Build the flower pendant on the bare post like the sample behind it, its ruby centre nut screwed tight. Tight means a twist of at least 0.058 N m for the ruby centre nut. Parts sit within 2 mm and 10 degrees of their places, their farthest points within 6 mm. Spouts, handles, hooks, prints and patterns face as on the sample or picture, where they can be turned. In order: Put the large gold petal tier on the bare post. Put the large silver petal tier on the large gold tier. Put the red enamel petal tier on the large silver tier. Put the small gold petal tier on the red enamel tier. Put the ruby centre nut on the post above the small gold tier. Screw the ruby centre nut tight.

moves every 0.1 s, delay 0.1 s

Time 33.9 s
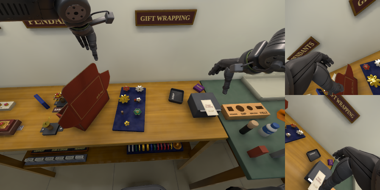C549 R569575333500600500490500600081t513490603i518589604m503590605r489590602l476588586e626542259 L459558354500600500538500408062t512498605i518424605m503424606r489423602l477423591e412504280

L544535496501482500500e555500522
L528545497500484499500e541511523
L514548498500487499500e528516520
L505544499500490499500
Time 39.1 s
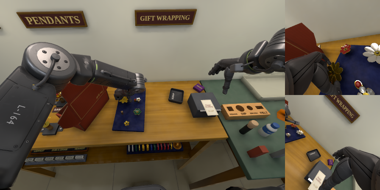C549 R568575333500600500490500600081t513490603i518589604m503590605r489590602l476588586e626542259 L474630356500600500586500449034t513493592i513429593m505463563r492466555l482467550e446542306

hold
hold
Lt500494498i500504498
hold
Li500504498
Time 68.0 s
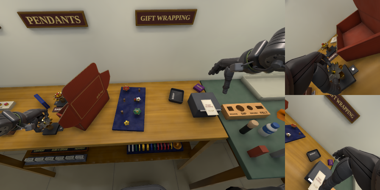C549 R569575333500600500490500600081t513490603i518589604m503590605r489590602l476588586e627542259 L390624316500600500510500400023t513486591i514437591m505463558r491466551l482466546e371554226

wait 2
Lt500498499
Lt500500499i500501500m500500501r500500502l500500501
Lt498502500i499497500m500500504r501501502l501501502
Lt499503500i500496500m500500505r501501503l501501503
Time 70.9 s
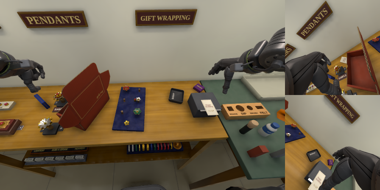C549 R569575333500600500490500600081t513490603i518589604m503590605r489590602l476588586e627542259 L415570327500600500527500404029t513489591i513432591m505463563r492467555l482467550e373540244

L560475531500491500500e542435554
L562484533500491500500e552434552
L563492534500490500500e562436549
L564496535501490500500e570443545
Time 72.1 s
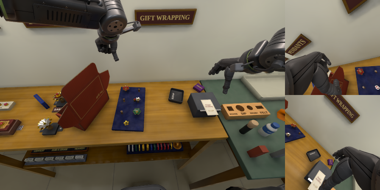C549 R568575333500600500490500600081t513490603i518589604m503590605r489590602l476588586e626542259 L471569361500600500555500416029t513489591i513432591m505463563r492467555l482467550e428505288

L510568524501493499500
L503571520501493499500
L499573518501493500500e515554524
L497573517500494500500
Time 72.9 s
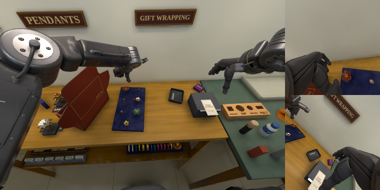C549 R568575333500600500490500600081t513490603i518589604m503590605r489590602l476588586e626542258 L475611375500600500566500425029t513489591i513432591m505463563r492467555l482467550e442535305

L497537503e504538503
L497526500
hold
hold
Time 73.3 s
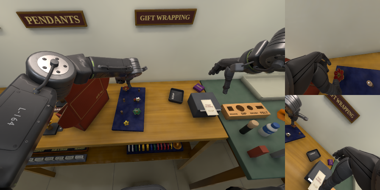C549 R568575333500600500490500600081t513490603i518589604m503590605r489590602l476588586e626542258 L475623377500600500568500426029t513489591i513432591m505463563r492467555l482467550e444548306

L498502499
hold
hold
hold
hold
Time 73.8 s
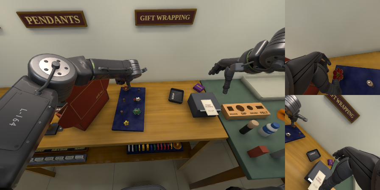C549 R568575333500600500490500600081t513490603i518589604m503590605r489590602l476588586e626542259 L475624377500600501568500426029t513489591i513432591m505463563r492467555l482467550e444549306

hold
hold
L498499499
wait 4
L499503498
L499507498
L499511498
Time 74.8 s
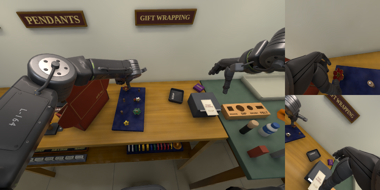C549 R568575333500600500490500600081t513490603i518589604m503590605r489590602l476588586e626542259 L475624377500600501568500426029t513489591i513432591m505463563r492467555l482467550e444550306

L499513498
L499513498
L499512498
L499507499500499500500
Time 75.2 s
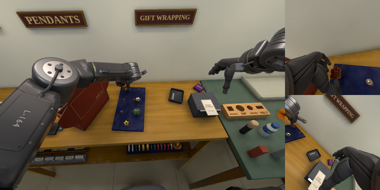C549 R568575333500600500490500600081t513490603i518589604m503590605r489590602l476588586e626542259 L475628377500600501568500427029t513489591i513432591m505463563r492467555l482467550e445552306

hold
hold
hold
hold
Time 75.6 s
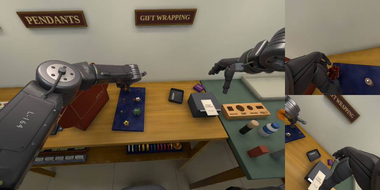C549 R568575333500600500490500600081t513490603i518589604m503590605r489590602l476588586e626542259 L474630377500600500568500427029t513489591i513432591m505463563r492467555l482467550e445554306

Lt500494500i500506500
Lt501488500i501511500
Lt501489500i501510500
Lt500499499i500501499m500500499r500499499l500500499
Lt500501499i500499499m500500497r500500498l500500498
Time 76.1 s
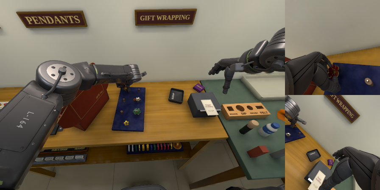C549 R568575333500600500490500600081t513490603i518589604m503590605r489590602l476588586e626542259 L475630377500600500568500427017t513481591i514440592m505463563r492467555l482467550e445554306

Lt500500499i500500499
Lm500500497r500500498l500500498
Lt500498500i500502500m500500498r500500498
Li500502500m500500498l500499498
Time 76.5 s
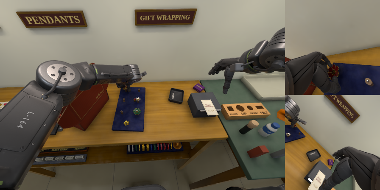C549 R568575333500600500490500600081t513490603i518589604m503590605r489590602l476588586e626542259 L475630377500600500568500427018t513482590i514439591m505463559r492466553l482467548e446554306

Lr499499498
Lt500498500i500502500
hold
Lt501497499
L499496499
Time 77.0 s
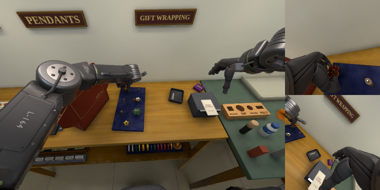C549 R568575333500600500490500600081t513490603i518589604m503590605r489590602l476588586e626542259 L474630377500600500568500427017t513481591i514440591m505463558r491466551l482466546e445554306

L499491499
L499483499
L499474498500501500500
L500462499500502499500
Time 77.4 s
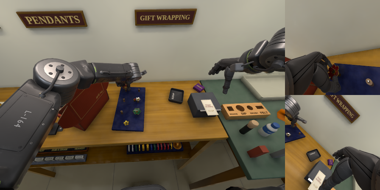C549 R568575333500600500490500600081t513490603i518589604m503590605r489590602l476588586e626542259 L474627377500600500568500427017t514481590i514440592m505463558r491466551l482466546e445553306

L501451499500503499500e491468498
L502440499500505500500e491463497
L504432499500507500500e492459495
L504428499500508500500e491460493
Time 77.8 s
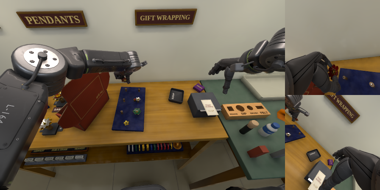C549 R568575333500600500490500600081t513490603i518589604m503590605r489590602l476588586e626542258 L475612377500600501566500424017t514481590i514440592m505463558r491466551l482466546e442543306

L505426499500509500500e493462492
L504426498500509500500e494463491
L503426497499510500500e498459488
L497429493500510500500e492458485
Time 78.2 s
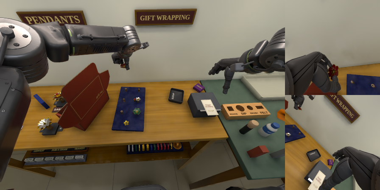C549 R568575333500600500490500600081t513490603i518589604m503590605r489590602l476588586e626542259 L477589377500600501558500418017t514481590i514440592m505463558r491466551l482466546e438530303

L488433488500511500500e482461482
L475443481500511500500e469462477
L463455474500511500500e458465471
L452470467500511500500e446472467
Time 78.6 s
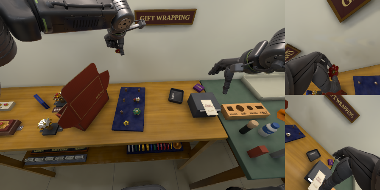C549 R568575333500600500490500600081t513490603i518589604m503590605r489590602l476588586e626542259 L473568373500600501548501412017t514481590i514440592m505463558r491466551l482466546e433517297

L444483462499512500500e437482463
L440492459499513500500e432493460
L437498458499513500500e432502456
L437501458499513500500e432513454
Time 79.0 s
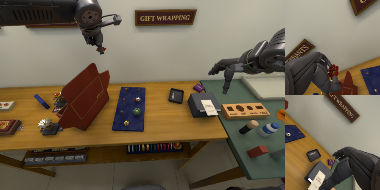C549 R568575333500600500490500600081t513490603i518589604m503590605r489590602l476588586e626542259 L456562362500600501535501406017t514481590i514440592m505463558r491466551l482466546e414509286

L437504458499513500500
L438509458499513500500
L439514459499513500500
L441523460499512500500
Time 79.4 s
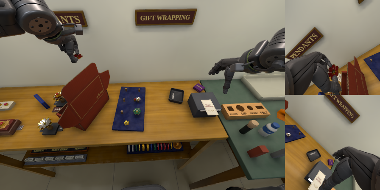C549 R569575333500600500490500600081t513490603i518589604m503590605r489590602l476588586e626542259 L437563349500600501521501402017t514481590i514440592m505463558r491466551l482466546e393514270

L443530461499512500500
L448538463500512500500
L452544466500512500500
L456550468500511500500
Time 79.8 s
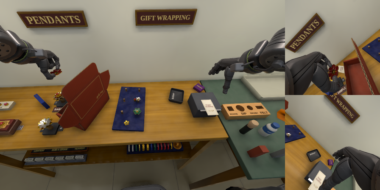C549 R569575333500600500490500600081t513490603i518589604m503590605r489590602l476588586e627542259 L419573337501600501508501400017t514481590i514440592m505463558r491466551l482466546e378528253

L458553469499511500500
L460555470499510500500
L460555470499510500500
L461555471500509501500
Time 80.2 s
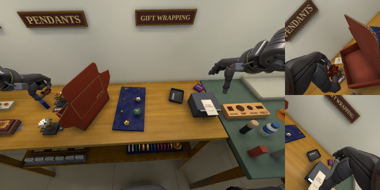C549 R569575333500600500490500600081t513490603i518589604m503590605r489590602l476588586e627542259 L405590328501600500495500400017t514481590i514440592m505463558r491466551l482466546e371543238

L462554472500508501500
L467552475500506501500e500518471
L473548479500505500500e501510480
L481541485e501503490
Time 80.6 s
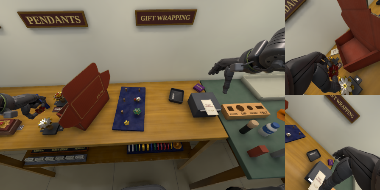C549 R569575333500600500490500600081t513490603i518589604m503590605r489590602l476588586e627542259 L394607319501600500487500401017t514481590i514440592m505463558r491466551l482466546e371554225

L489533491500502500500e499499497
L495524496
L499516498
L500509499
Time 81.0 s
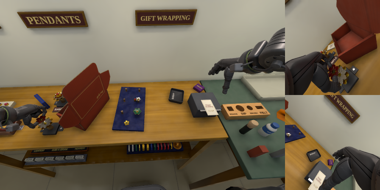C549 R569575333500600500490500600081t513490603i518589604m503590605r489590602l476588586e627542259 L390618316501600500484500401017t514481590i514440592m505463558r491466551l482466546e371554223

hold
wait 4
L501499499
L502499500
hold
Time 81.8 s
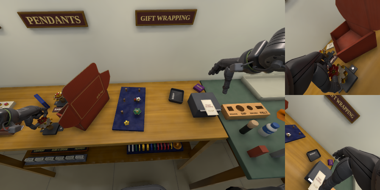C549 R569575333500600500490500600081t513490603i518589604m503590605r489590602l476588586e627542259 L390620316501600500484500401017t514481590i514440592m505463558r491466551l482466546e371554224

hold
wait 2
L500500498
L499502498
L499504498
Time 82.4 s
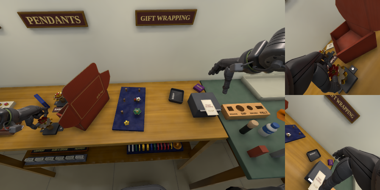C549 R569575333500600500490500600081t513490603i518589604m503590605r489590602l476588586e627542259 L390620317501600500484500401017t514481590i514440592m505463558r491466551l482466546e371554224

L499506498
L500506498
L500507499
L500507499
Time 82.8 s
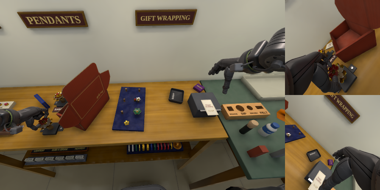C549 R569575333500600500490500600081t513490603i518589604m503590605r489590602l476588586e627542259 L390621316501600500484500401017t514481590i514440591m505463558r491466551l482466546e371554224

L500506500
L500504499
hold
L500503499
